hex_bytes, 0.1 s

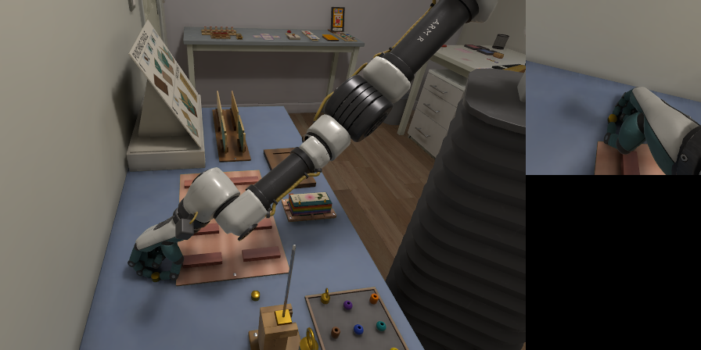R -181 553 420, -3 96 -27, -99 0 13, 6, tips 18 31 107, 18 61 108, 6 44 74, -10 40 66, -21 39 60. Base. Camera 1310, 3 57 82, 100 -5 0

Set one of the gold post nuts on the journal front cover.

8017FB7F9800800800EF58007DA801800800800800800800800800800800800800800800800
